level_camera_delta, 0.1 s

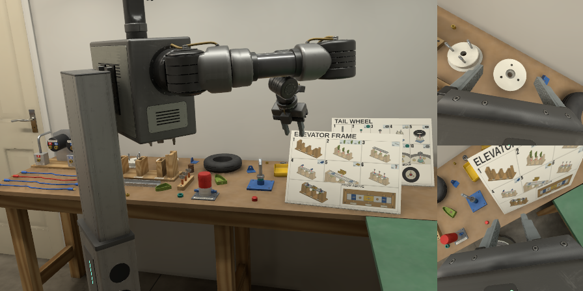R 256 331 1324, 26 87 43, 85 0 -53, 45. L -319 509 1927, -4 69 72, 100 0 6, 110. Base. Camera 1444, -1 27 96, 100 5 0

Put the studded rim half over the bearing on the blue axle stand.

R500500500 L440504526499467501500 B500500500
